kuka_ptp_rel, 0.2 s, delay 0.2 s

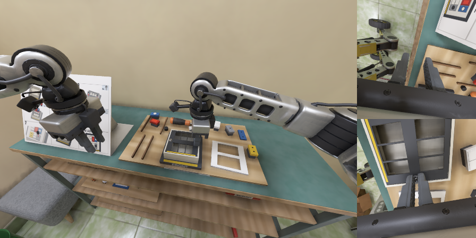R joints 84 14 -80 92 -96 98 161, 428 -3 875, 0 0 -100, 100 9 0, 8. L joints 111 77 -95 131 -76 99 -36, 311 287 942, 0 1 -100, 100 -1 0, 28. Torso joints 319. Base. Camera 125 14 1206, 78 13 -61, 17 -99 0

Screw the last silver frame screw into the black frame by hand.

R: PTP_REL {A1 0.02, A2 -0.06, A3 -0.02, A4 0.02, A5 -0.02, A6 0.02, A7 0.24}
R: GRIP(22.7)
